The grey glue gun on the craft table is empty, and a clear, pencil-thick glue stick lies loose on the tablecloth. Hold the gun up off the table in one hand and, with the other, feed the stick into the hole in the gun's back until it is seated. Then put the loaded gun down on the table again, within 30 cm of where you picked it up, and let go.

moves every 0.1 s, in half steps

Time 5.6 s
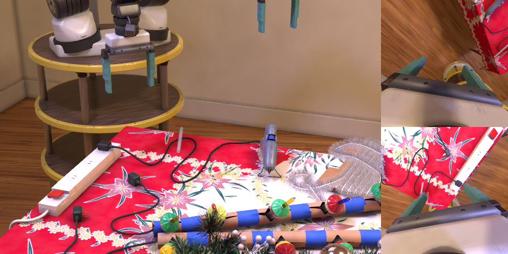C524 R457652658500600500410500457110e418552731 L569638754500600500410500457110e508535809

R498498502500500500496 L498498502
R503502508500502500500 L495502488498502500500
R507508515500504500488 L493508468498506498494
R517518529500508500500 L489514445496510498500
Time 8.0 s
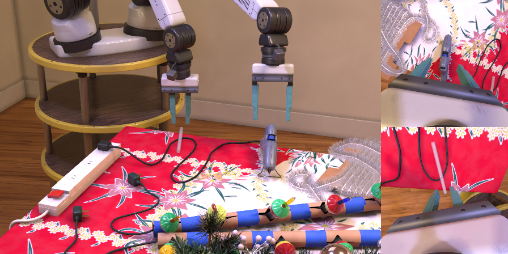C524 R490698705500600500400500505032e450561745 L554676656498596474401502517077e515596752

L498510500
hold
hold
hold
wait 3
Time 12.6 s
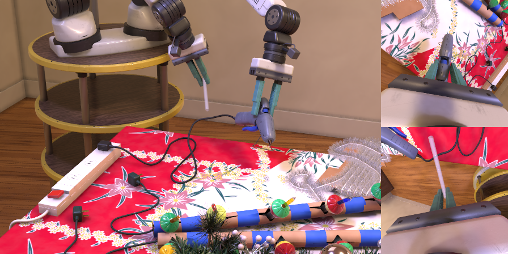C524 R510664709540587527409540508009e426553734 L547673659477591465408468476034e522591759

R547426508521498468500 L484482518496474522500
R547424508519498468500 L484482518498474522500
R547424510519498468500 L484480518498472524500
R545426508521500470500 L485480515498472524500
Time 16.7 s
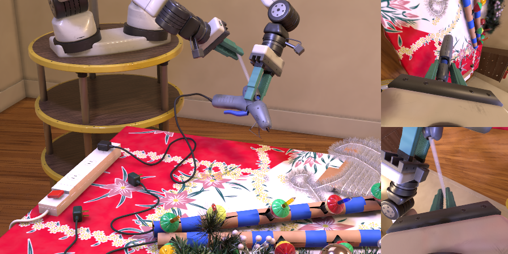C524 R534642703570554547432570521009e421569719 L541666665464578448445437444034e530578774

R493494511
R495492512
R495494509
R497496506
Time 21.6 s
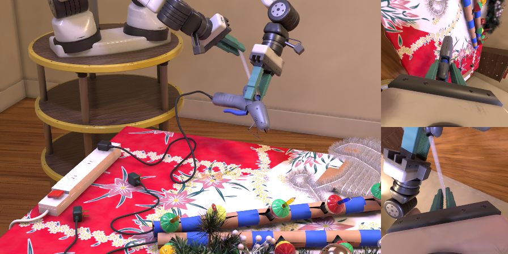C524 R536639704570554548431568525009e422568720 L541666666464578448445438444034e530578774

R498502496
R498502496
R498502496
R500500496
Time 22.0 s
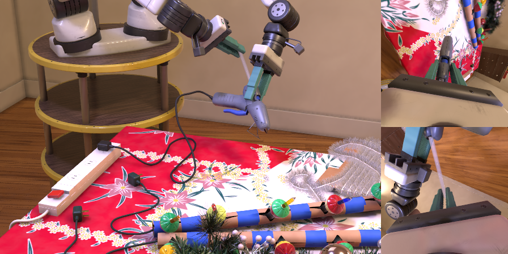C524 R536640702570554548431568525009e422569719 L541666665464578448445438444034e530578774

R500500498
R498500500
hold
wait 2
R500502496
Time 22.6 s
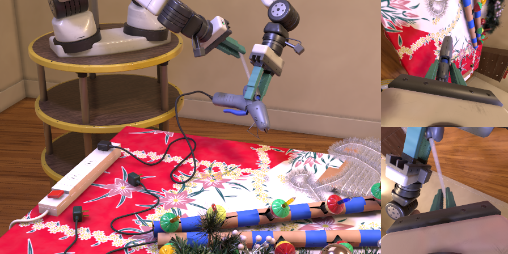C524 R536640702570554548431568525009e423570719 L541666666464578448445438444034e530578774

R501506488
R503510484502500500500
R506510479502502500500
R508512479502504502500
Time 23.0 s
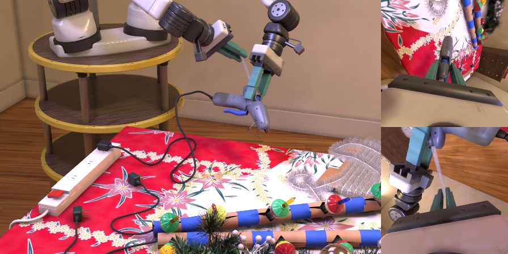C524 R537643698570553548431567526009e425574717 L541666665464578448445438444034e530578774

R510512479502504504500
R508510479
R504510480500502502500
R503510484500502500500
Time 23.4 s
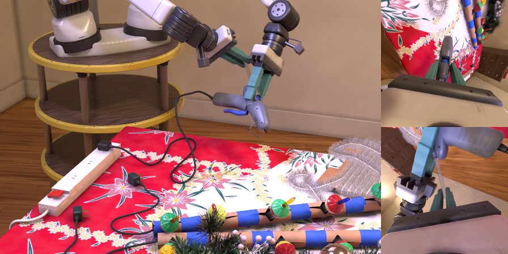C524 R539645693569554547430565528009e429579716 L541666665464578448445438444034e530578774

R501506490
hold
R498500500
hold
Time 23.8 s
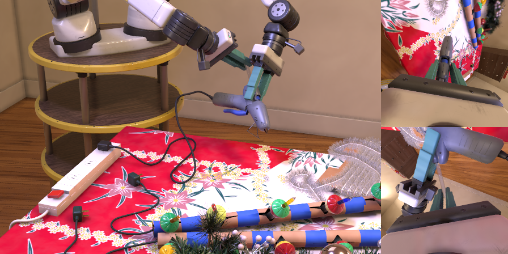C524 R540646692570554547430566528009e429581716 L541666666464578448445437444034e530578774

hold
hold
R496500500
R498502498
R498502496
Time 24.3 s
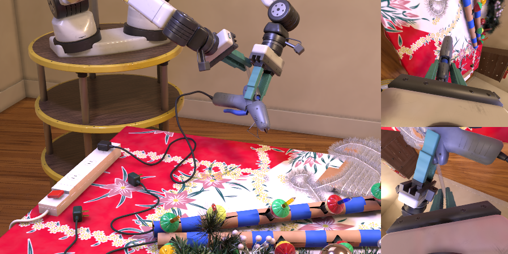C524 R540647691570554547430565528009e430582716 L541666666464578448445438444034e530578774

R498500496
R498500496
R500502496
R500502496
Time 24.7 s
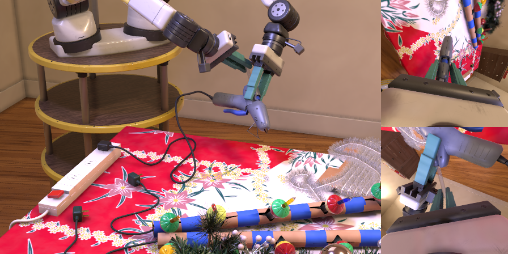C524 R540648690570554547430565528009e430583715 L541666666464578448445438444034e530578774

hold
hold
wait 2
R498502498
R499506492
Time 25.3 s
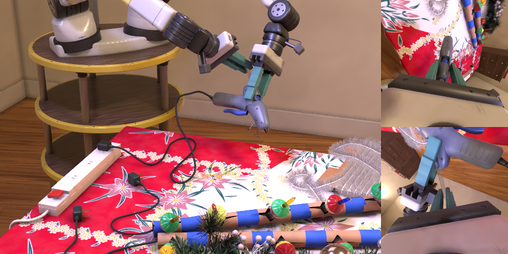C524 R540648689570554547430566528009e431584715 L541666666464578448445437444034e530578774

R499508490
R499504490
R499504492
R501504494
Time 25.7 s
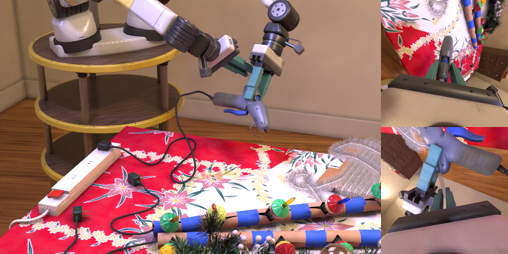C524 R541650687570554547430565528009e432588714 L541666665464578448445438444034e530578774

R499504494
R499504494
R499504492
R499506490
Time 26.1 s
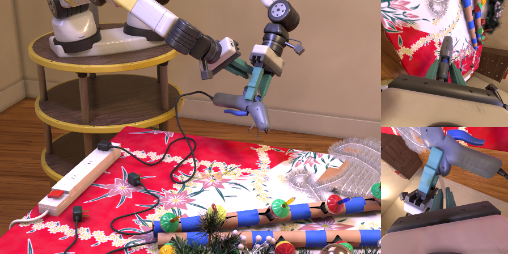C524 R541651686569554548430565528009e434590714 L541666665464578448445438444034e530578774

R497506490
R497508490
hold
hold
